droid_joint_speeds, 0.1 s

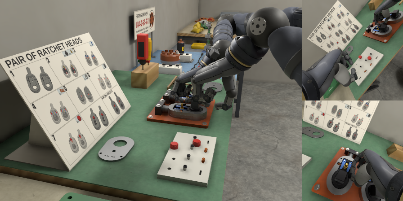R joints 79 54 -95 127 33 -72 111, 509 -153 39, 15 31 -94, 94 -35 3, 0, tips 18 36 105, 19 55 108, 6 44 68, -10 41 60, -21 40 55. L joints 60 48 -43 118 71 -84 16, 501 160 152, 0 0 -100, -76 65 0, 5, tips 17 -33 107, 18 -61 108, 6 -44 74, -10 -41 66, -22 -39 59. Torso joints 681. Base. Camera 681 778 422, -6 -93 -37, -100 6 0

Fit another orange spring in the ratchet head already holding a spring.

[-0.03, -0.01, -0.01, -0.02, -0.04, 0.02, 0.01, 1.00, 0.000, 0.000, 0.000, 0.000, 0.000, 0.000, 0.000, 0.000, 0.000, 0.000, 0.000, 0.000, 0.000, 0.000, 0.000, 0.00, 0.00, 0.00, 0.00, 0.00, 0.00, 0.00, 0.95, 0.000, 0.000, 0.000, 0.000, 0.000, 0.000, 0.000, 0.000, 0.000, 0.000, 0.000, 0.000, 0.000, 0.000, 0.000, 0.000, 0.000, 0.000, 0.00]
